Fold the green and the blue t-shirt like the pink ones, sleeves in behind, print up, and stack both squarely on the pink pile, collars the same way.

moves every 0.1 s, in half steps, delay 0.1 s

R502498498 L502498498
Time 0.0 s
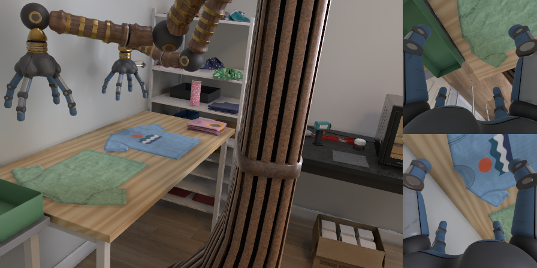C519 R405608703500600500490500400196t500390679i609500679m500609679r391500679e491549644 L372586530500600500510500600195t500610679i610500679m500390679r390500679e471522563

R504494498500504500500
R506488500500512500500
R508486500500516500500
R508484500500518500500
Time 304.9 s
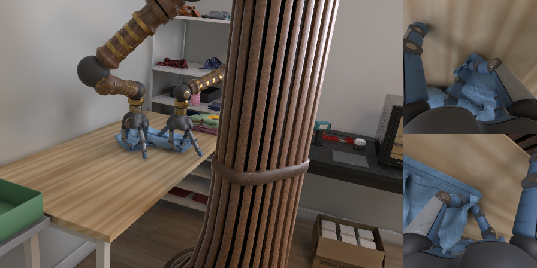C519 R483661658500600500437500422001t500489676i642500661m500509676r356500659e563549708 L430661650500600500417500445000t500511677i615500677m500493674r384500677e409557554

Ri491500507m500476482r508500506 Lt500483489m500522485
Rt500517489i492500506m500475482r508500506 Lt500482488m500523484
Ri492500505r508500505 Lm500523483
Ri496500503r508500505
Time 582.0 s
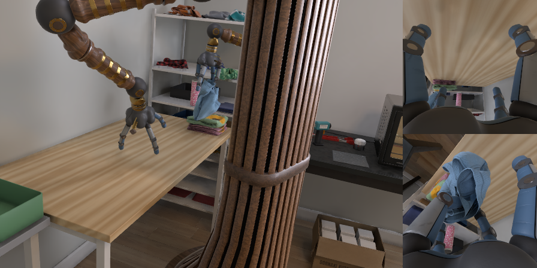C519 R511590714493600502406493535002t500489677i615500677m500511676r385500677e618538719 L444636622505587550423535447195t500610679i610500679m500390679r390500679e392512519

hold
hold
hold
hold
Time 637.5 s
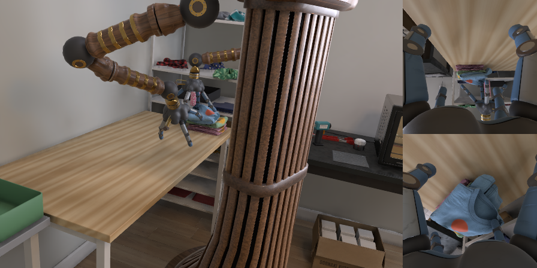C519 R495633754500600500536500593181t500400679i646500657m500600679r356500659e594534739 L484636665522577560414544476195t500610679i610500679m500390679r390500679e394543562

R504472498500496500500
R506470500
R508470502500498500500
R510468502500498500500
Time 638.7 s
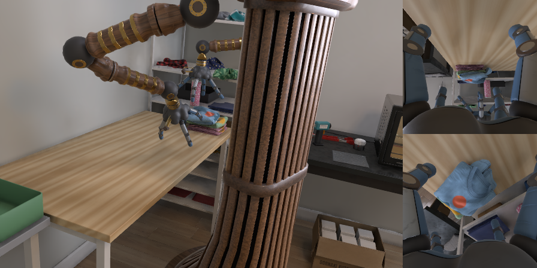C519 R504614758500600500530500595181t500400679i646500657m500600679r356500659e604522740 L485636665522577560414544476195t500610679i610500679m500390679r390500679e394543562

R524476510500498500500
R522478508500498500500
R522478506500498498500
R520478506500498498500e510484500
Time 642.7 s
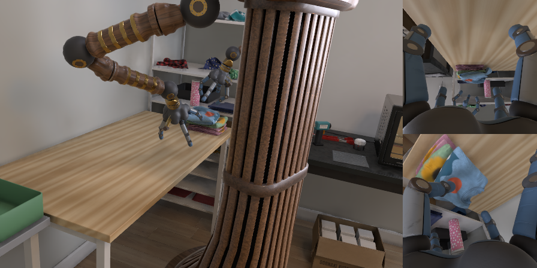C519 R520613748465593510411463528090t500445679i644500660m500554679r354500657e640506727 L484636665522577560414544476195t500610679i610500679m500390679r390500679e394543562

R512504496504498510500
R514504496504500512500
R516504496504500514500
R516506496504500516500
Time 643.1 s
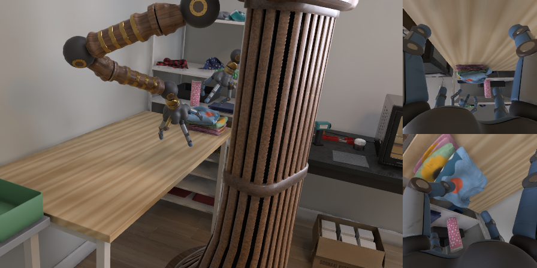C519 R523615748457590512414456524090t500445679i644500660m500554679r354500657e646509722 L485636665522577560414544476195t500610679i610500679m500390679r390500679e394543562

R518508498506500518500
R518508498506502518500
R518508496506502518500
R518508496506500520500
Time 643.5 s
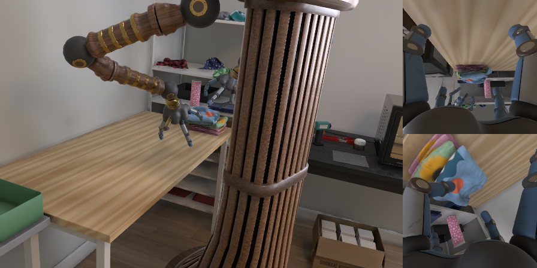C519 R526617748446583515420444523090t500445679i644500660m500554679r354500657e655515713 L485636665522577560414544476195t500610679i610500679m500390679r390500679e394543562

R520508498506500520500
R520510498506500520500
R518510498506500520500
R516510498506500520500
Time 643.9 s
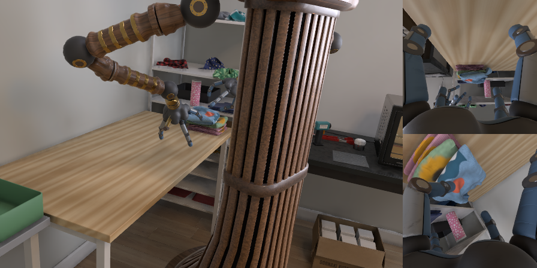C519 R530619749434573519430431520090t500445679i644500660m500554679r354500657e662519703 L485636665522577560414544476195t500610679i610500679m500390679r390500679e394543562

R516512498506500520500
R514512498506500520500
R514512498506500518500
R512512498504500518500
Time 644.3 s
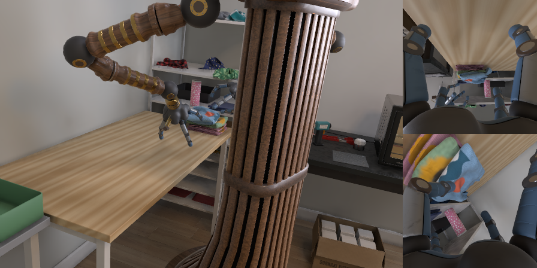C519 R533621749424561522441421517090t500445679i644500660m500554679r354500657e665518701 L485636665522577560414544476195t500610679i610500679m500390679r390500679e394543562

R512510498504500516500
R510510498506500516500
R510508498506500514500
R508506498504500514500
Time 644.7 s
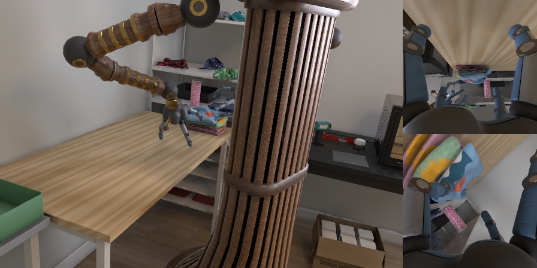C519 R535624749417550524452413514090t500445679i644500660m500554679r354500657e662514705 L484636665522577560414544476195t500610679i610500679m500390679r390500679e394543562

R508506498502500512500
R504504498502500506500
R500500498
hold
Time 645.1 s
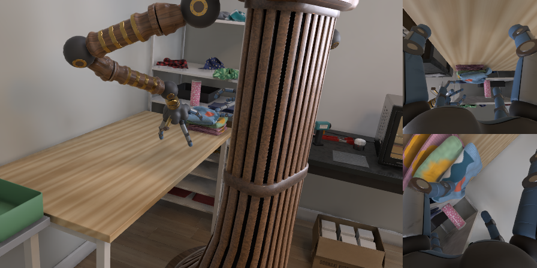C519 R536625750413544524458410512090t500445679i644500660m500554679r354500657e661515707 L485636665522577560414544476195t500610679i610500679m500390679r390500679e394543562

hold
R500504498m500501500
R498512498500500498500t500499500m500502500
R498516498500500496500
R498514498
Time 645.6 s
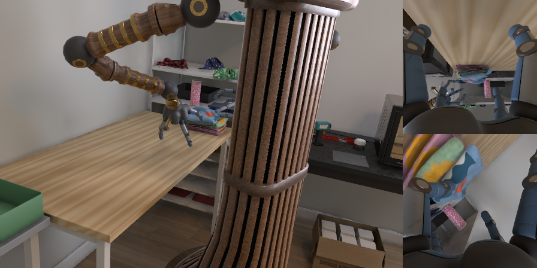C519 R536626750414544524457410512091t500445679i644500660m500555679r354500657e660516707 L485636665522577560414544476195t500610679i610500679m500390679r390500679e394543562

R496512498500500498500
R496510498t500499500m500501500
R496510498498500498500
R498510498t500499500
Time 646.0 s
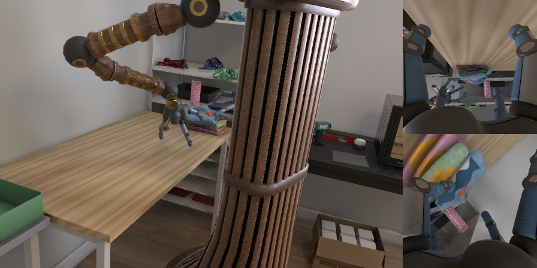C519 R535630750414546524456411512093t500444679i644500660m500556679r354500657e659519707 L485636665522577560414544476195t500610679i610500679m500390679r390500679e394543562

R498510500500500498500
R496508500
R494506498
R494506498
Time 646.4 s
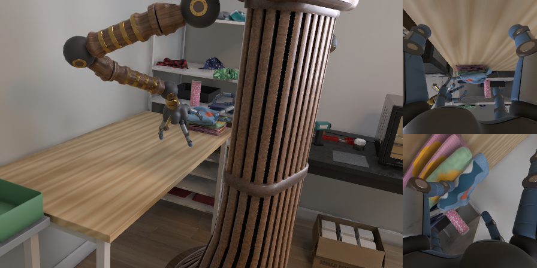C519 R535632750415547524455412513094t500443679i644500660m500557679r354500657e658520708 L484636665522577560414544476195t500610679i610500679m500390679r390500679e394543562

R492506500
R488506502
R488504502
R488500502
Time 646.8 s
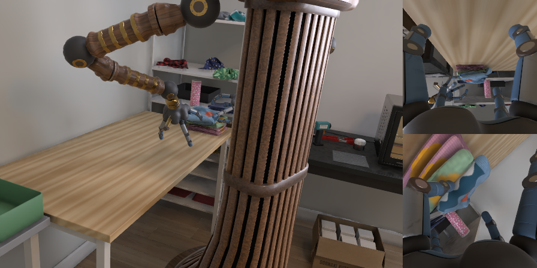C519 R533634751415547524455412513094t500443679i644500660m500557679r354500657e657523708 L485636665522577560414544476195t500610679i610500679m500390679r390500679e394543562

R488498502
R488498500
R488498500
R488498502e490508508
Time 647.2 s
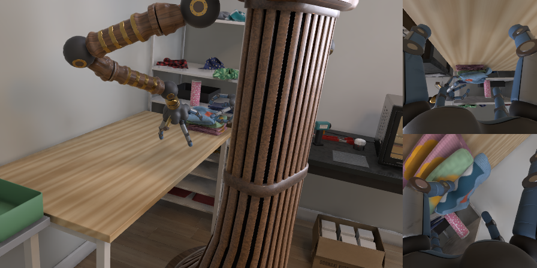C519 R530635752415547524455412513094t500443679i644500660m500557679r354500657e656525709 L485636665522577560414544476195t500610679i610500679m500390679r390500679e394543562

R488498502e490504510
R488498500e490506508
R490498500
R494498500t500499500
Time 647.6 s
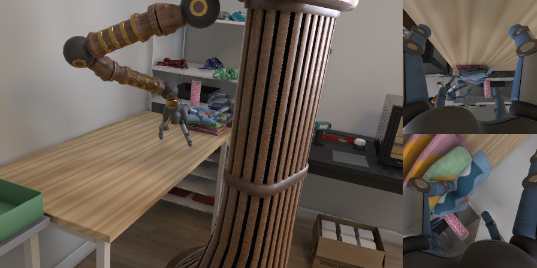C519 R527635752415547524455412513094t500443679i644500660m500557679r354500657e655526710 L484636665522577560414544476195t500610679i610500679m500390679r390500679e394543562

R496496498
Rt500501500i502500498m500499500
R498494498500500502500t500505499i501500499m500494499r503500502
R498492498t500502500i502500498m500498500r501500500
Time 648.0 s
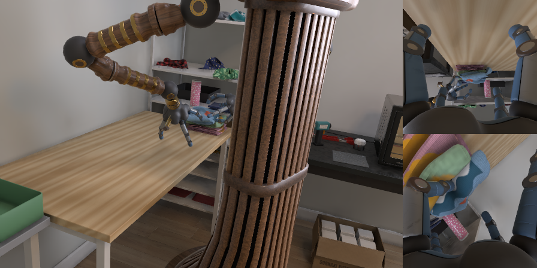C519 R526634753415547524455412513095t500443679i644500660m500557679r354500657e654527710 L485636665522577560414544476195t500610679i610500679m500390679r390500679e394543562

R500492498502500502500t500503499m500496499
R502490498502500504500t500506499i500500499m500491498r503500503
R502488496502500504500t500501500i503500497m500499500r498500499
R502490496t500504500i502500498m500493499r501500502
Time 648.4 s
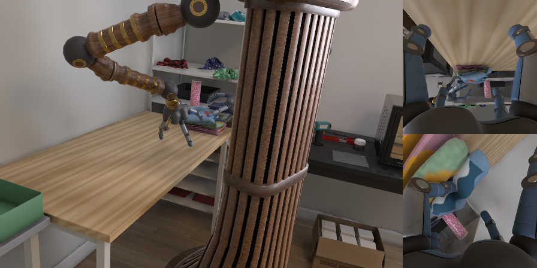C519 R526633753414545524457411513085t500447678i642500661m500552678r356500658e655526710 L485636665522577560414544476195t500610679i610500679m500390679r390500679e394543562

Rt500499501i503500497m500504501r498500498
R500496498500500502500i503500497m500503501
Ri506500495r498500498
Rt500499500r497500497
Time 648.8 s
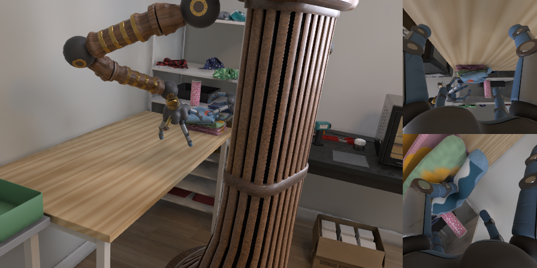C519 R527632753413544524458410512082t500449679i639500664m500550678r357500661e655526710 L485636665522577560414544476195t500610679i610500679m500390679r390500679e394543562

Ri507500494r497500497
Rr495500496
Rt500503500m500497500r496500496
Rt500504499m500494499r496500497
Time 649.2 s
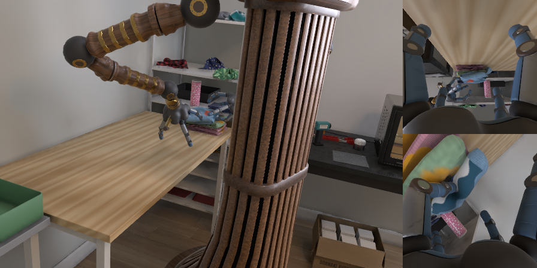C519 R527632753413544524458410512085t500448679i646500658m500552679r358500661e655525710 L485636665522577560414544476195t500610679i610500679m500390679r390500679e394543562

R502500498500500498500t500502500m500498500r497500497
Rm500499500
R502500496500500498500t500506499i498500502m500491498r501500500
R502500496500500498500t500501500i500500499m500499500r499500499
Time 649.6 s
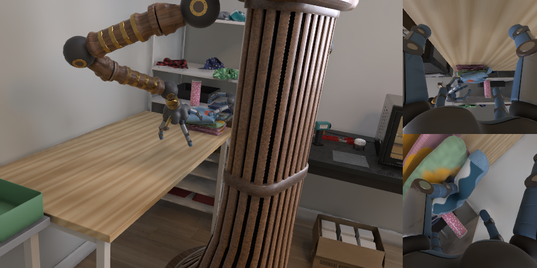C519 R527632753414545524457411512079t500450679i646500658m500549679r355500658e655525710 L485636665522577560414544476195t500610679i610500679m500390679r390500679e394543562

R502500498500500498500t500504500m500496500
R502500498500500498500t500503501m500498501
Rt500506501
R502498496500500498500m500496500
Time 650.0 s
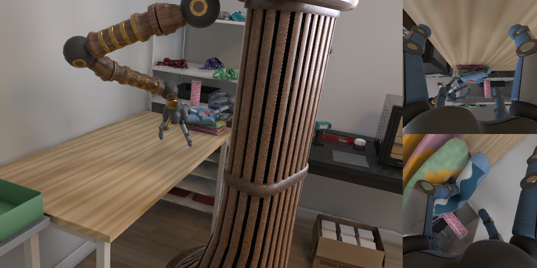C519 R527633753414546524456411513069t500455679i641500662m500544678r354500657e655525710 L485636665522577560414544476195t500610679i610500679m500390679r390500679e394543562

R502500496t500505500m500496500
R502500496t500506499m500496500
R502500496t500506500m500496501
R502500496t500505500m500496500
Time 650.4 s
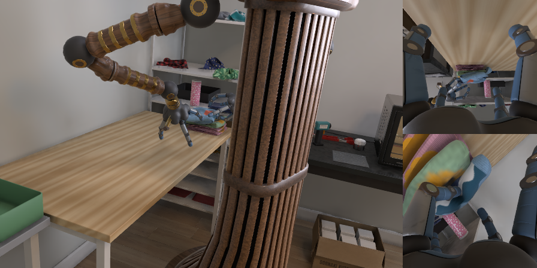C519 R528633753415547524455412513060t500461679i641500662m500540678r354500657e655525709 L485636665522577560414544476195t500610679i610500679m500390679r390500679e394543562

R504500498t500505500m500495500
R504500498t500505500m500494500
R502500496t500505500
R502500496t500505500m500495500
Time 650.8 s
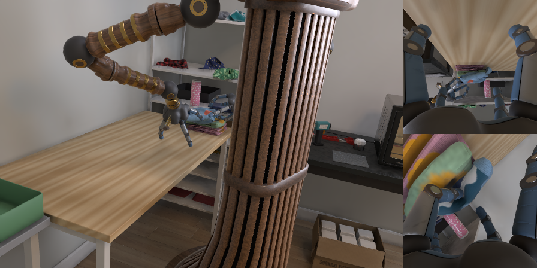C519 R529634753415547524455412513047t500468679i641500662m500534679r354500657e655525709 L485636665522577560414544476195t500610679i610500679m500390679r390500679e394543562

R504500496t500505500m500494500
R504500496t500505500
R504502496t500505500m500495500
Rt500506500m500494500
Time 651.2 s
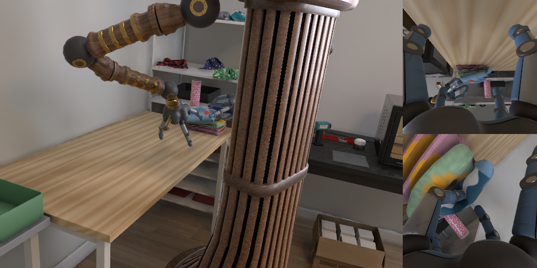C519 R529634752415547524455412513035t500474679i641500662m500528679r354500657e655525709 L485636665522577560414544476195t500610679i610500679m500390679r390500679e394543562

R502500496t500506500m500494500
R504500496t500506500m500494500
R504500496t500506500m500494500
R504500496m500494500
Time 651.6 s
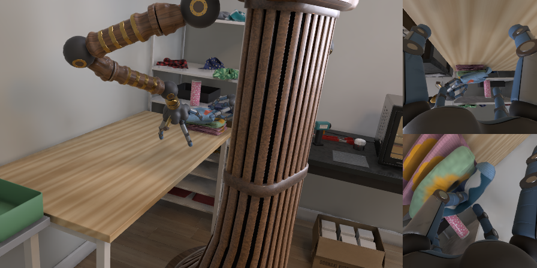C519 R530635752415547524455412513022t500481679i641500662m500522679r354500657e655525709 L485636665522577560414544476195t500610679i610500679m500390679r390500679e394543562

R504500496t500506499m500494499
R504500496m500493499
R502500496t500508496i504500497m500489494r503500502
R502500496t500514492i500500499m500480488r507500506
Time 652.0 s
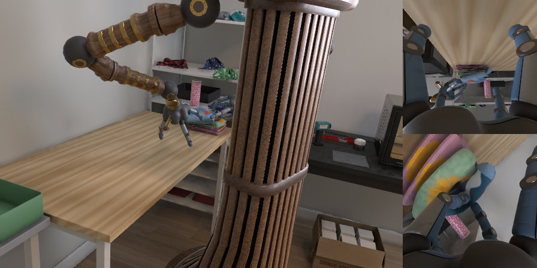C519 R531635752415547524455412513010t500486679i641500662m500516679r354500657e656525709 L485636665522577560414544476195t500610679i610500679m500390679r390500679e394543562

Rt500519488i496500503m500473481r508500506
Rt500519488i492500506m500473481r508500506
Rt500519487i492500506m500473480r508500506
Ri492500506m500472480r508500505
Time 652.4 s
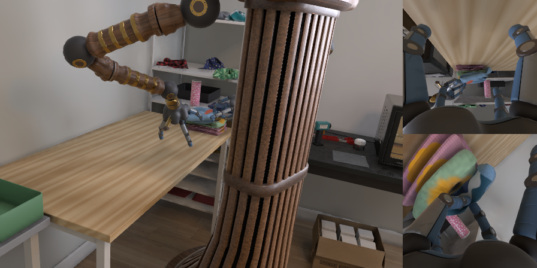C519 R531636752415547524455412513001t500490677i638500664m500511676r362500664e656525709 L485636665522577560414544476195t500610679i610500679m500390679r390500679e394543562

Ri492500505r508500505
Ri492500505r508500505
Ri492500505r508500505
Ri492500505r507500504
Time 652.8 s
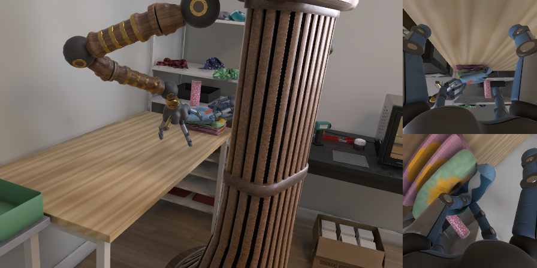C519 R531636752415547524455412513001t500490677i628500671m500511676r371500669e656525709 L485636665522577560414544476195t500610679i610500679m500390679r390500679e394543562

Ri493500504r508500504
Ri496500502r507500504
R502498496r506500503
R506498496i499500500r505500503
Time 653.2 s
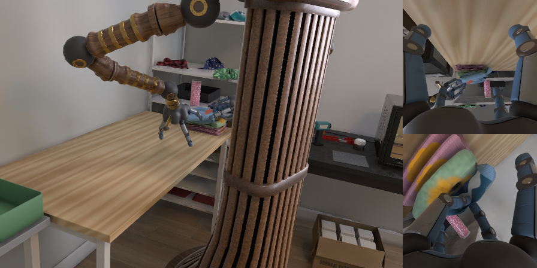C519 R531636752415547524455412513001t500490677i620500676m500511676r381500675e656525709 L485636665522577560414544476195t500610679i610500679m500390679r390500679e394543562

R508496496i498500500
R508496494i498500501
R510498494500498500500i497500501
R510498494
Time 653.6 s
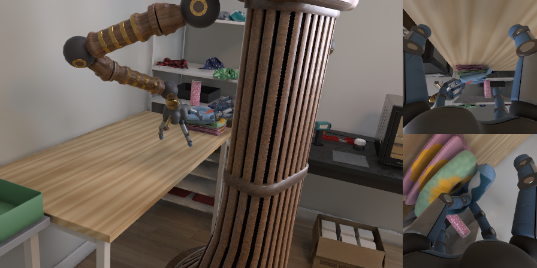C519 R532636751415547524455412513001t500490677i618500676m500511676r384500677e656524709 L485636665522577560414544476195t500610679i610500679m500390679r390500679e394543562

R510498494
R510498494
R512496494500498500500
R512496494
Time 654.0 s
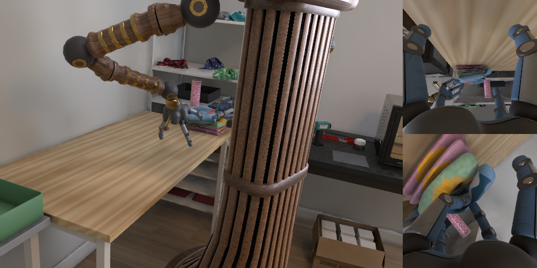C519 R535636750415547523455412512001t500490677i616500677m500511676r385500677e656522709 L485636665522577560414544476195t500610679i610500679m500390679r390500679e394543562

R512498494
R512498492
R512498492500498500500e504494498
R512498494e504498496
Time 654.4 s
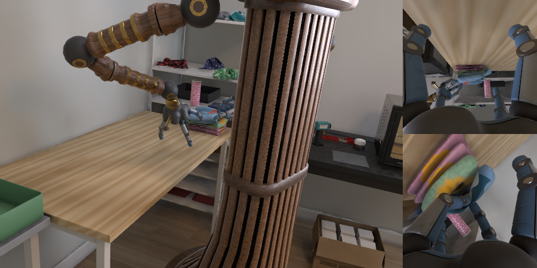C519 R538635749415547522455412512001t500490677i616500677m500511676r385500677e657520710 L484636665522577560414544476195t500610679i610500679m500390679r390500679e394543562

R510496496e504500496
R510496494e504500496
R510498494e504500496
R510498494502498500500e502498498
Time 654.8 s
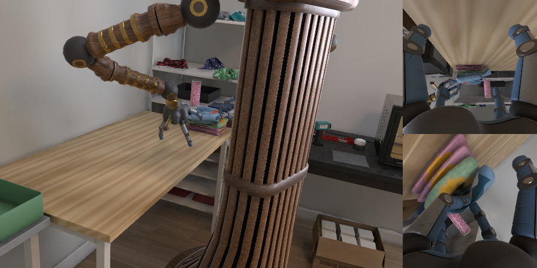C519 R540635749414547522455412512001t500490677i616500677m500511676r385500677e658520708 L485636665522577560414544476195t500610679i610500679m500390679r390500679e394543562

R508498494e502498498
R506496496e502498498
hold
hold
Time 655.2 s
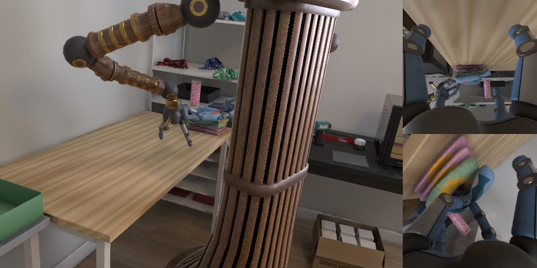C519 R542635748414547521454412511001t500490677i616500677m500511676r385500677e660519707 L485636665522577560414544476195t500610679i610500679m500390679r390500679e394543562

hold
hold
hold
R502498496
hold
hold
R500498498
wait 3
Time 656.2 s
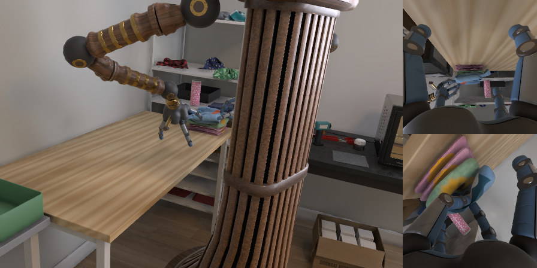C519 R542635748414547521454412511001t500490677i616500677m500511676r385500677e660519707 L485636665522577560414544476195t500610679i610500679m500390679r390500679e394543562

hold
R502498496500500498500
R506498496e500496502
R508496496498498498500e500494502
R508496494498498496500e500492502
R508496494500498496500
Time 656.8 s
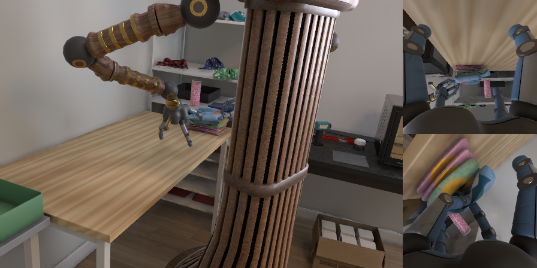C519 R543635748415548521453412511001t500490677i616500677m500511676r385500677e660519706 L485636665522577560414544476195t500610679i610500679m500390679r390500679e394543562

R510498494500498496500
R510498496498498496500
R508498496498498496500e500492502
R508498494500498494500e504496496
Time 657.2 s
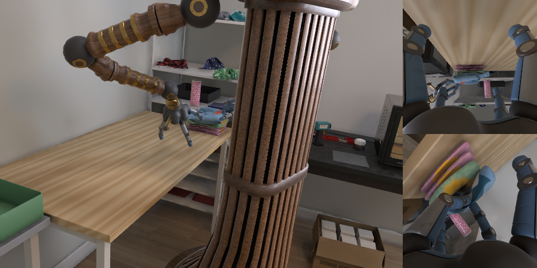C519 R545635747416551519451414511001t500490677i616500677m500511676r385500677e660515707 L485636665522577560414544476195t500610679i610500679m500390679r390500679e394543562

R510498494
R510498496500500496500
R510498496498500496500
R508496496498498496500
